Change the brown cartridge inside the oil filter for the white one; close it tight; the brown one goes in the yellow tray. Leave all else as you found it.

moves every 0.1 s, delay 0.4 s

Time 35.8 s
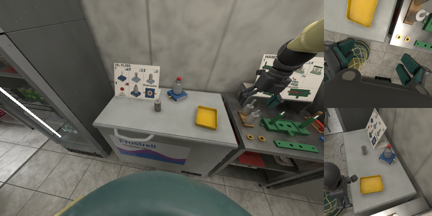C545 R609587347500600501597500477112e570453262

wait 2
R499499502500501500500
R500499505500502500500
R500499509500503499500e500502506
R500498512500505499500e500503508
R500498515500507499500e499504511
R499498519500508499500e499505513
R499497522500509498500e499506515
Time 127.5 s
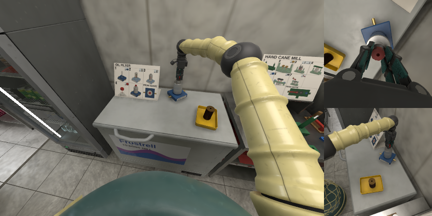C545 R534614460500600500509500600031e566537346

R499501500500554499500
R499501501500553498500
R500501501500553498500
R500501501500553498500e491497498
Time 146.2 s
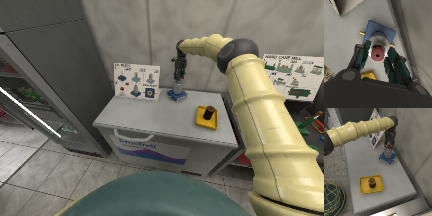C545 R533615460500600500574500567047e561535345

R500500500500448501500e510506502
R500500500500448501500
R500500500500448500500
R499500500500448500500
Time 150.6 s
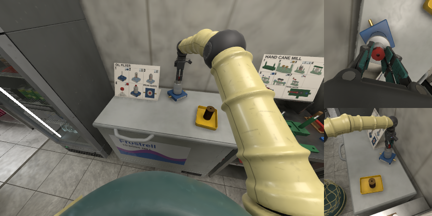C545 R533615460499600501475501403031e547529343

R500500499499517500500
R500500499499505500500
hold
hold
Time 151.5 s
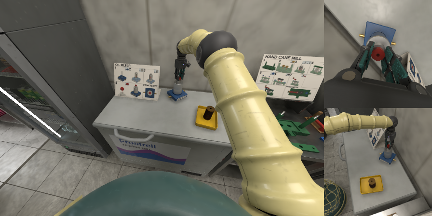C545 R533615460500600501414500449031e542530342

R500499500499445500500e517503502
R500500500499445501500
R501500500499446501500
R500501499500446500500
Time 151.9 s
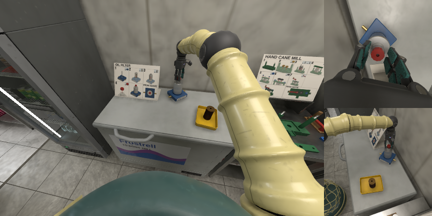C545 R533615459500600500454500411047e545529343

R499500500500446500500
R499499500499446501500
R500500500499445501500
R501500500500446500500
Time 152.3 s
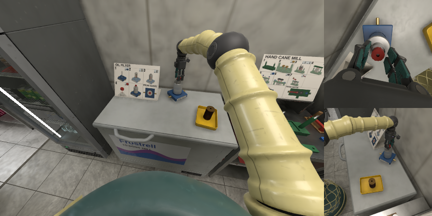C545 R533615459500600500536500407047e551531343

R500500499500447500500
R499500500500448501500
R500500501500448501500e513507502
R500500500500448500500
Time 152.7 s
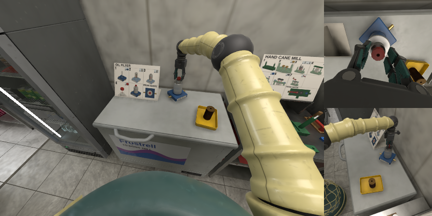C545 R533615460500600500593500464047e556532344

R500500499500448500500
R499499500499448500500
R499500500499448500500
R500501500500448501500
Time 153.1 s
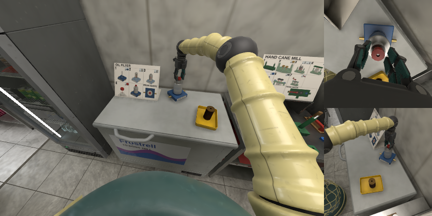C545 R533615460500600500591500542047e561534345

R500500500500448501500e511506501
R500499500500448500500
R500500500500448500500
R499500500499448500500
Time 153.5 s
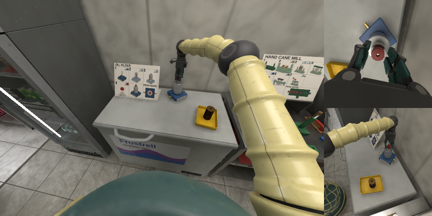C545 R533615460500600500523500597047e565536345

R500500500499448500500
R500500500500448501500e510507501
R500500500500450501500
R500500499500458500500
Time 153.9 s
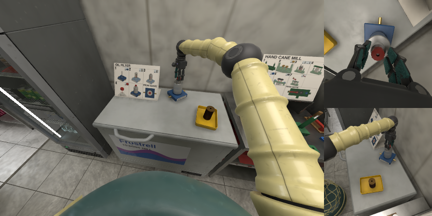C545 R533615460500600500456500590047e567538346

R499500499500468500500
R499499500500483500500
hold
hold
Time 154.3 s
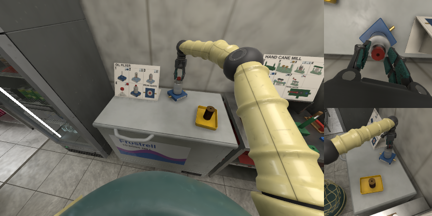C545 R533615460500600500403500524047e571542346

R500500500500500500500
hold
hold
R500500500500511500473
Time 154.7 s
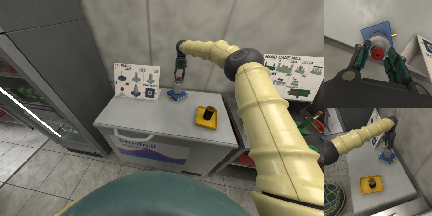C545 R533615460500600500400500502047e571542346

R500500500500523500500
R499499499500534500500
R499500499500542500500e497497499
R499500499500546500500
R499500499500547499500
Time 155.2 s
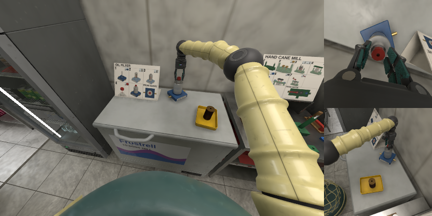C545 R533615460500600500402500519031e570542346

R499500499500546499500
R499500499500546499500
R499500499500547499500e496496499
R499500500500546499500
